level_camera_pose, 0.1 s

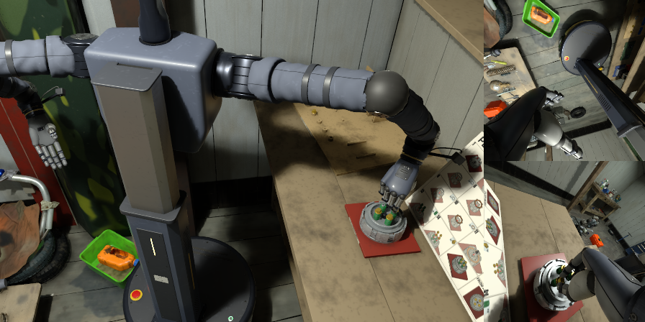R 422 902 767, 1 100 0, -62 0 -79, 1, tips 13 34 124, 16 56 126, 7 44 70, -10 40 62, -21 40 56. L -581 886 993, 59 9 -80, 10 -99 -4, 96, tips 15 12 123, 21 -106 124, 4 -106 125, -13 -107 122, -28 -104 102. Base. Camera 1798, 0 69 73, 100 1 0
R605725442501600500438500421001t500500500i500500500m500500500r500500500l500500500 L355721498559509420510401496096t500500500i500500500m500500500r500500500l500500500 B500500500

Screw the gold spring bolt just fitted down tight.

R605726442501600500410501457001t504512496i502490496m500500498r500500497l500500499
